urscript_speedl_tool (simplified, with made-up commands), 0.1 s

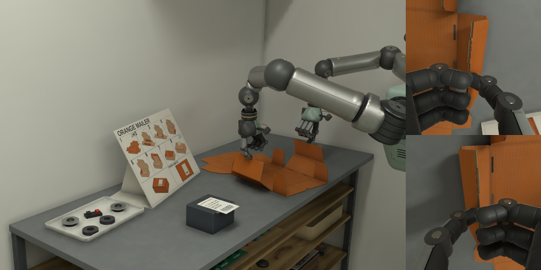R 465 584 2057, -8 99 -6, -77 -10 -63, 0, tips 0 0 145, 23 11 108, 0 11 108, -23 11 108. L 192 583 1829, 7 100 6, -77 9 -63, 0, tips 0 0 145, 23 -11 109, 0 -11 108, -23 -11 109. Base. Camera 721, 1 27 96, 100 -2 0

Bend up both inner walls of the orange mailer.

right: speedl(in_tool([-0.003, 0.047, 0.012, 0.10, -0.01, 0.00]), a=5)
right: rq_move(255)
right: set_thumb([0.000, 0.000, 0.000])
right: set_index([0.000, 0.000, 0.000])
right: set_middle([0.000, 0.000, 0.000])
right: set_ring([0.000, 0.000, 0.000])
left: speedl(in_tool([-0.007, -0.048, 0.005, -0.07, 0.03, -0.01]), a=5)
left: rq_move(255)
left: set_thumb([0.000, 0.000, 0.000])
left: set_index([0.000, 0.000, 0.000])
left: set_middle([0.000, 0.000, 0.000])
left: set_ring([0.000, 0.000, 0.000])
set_base([0.000, 0.000, 0.00])
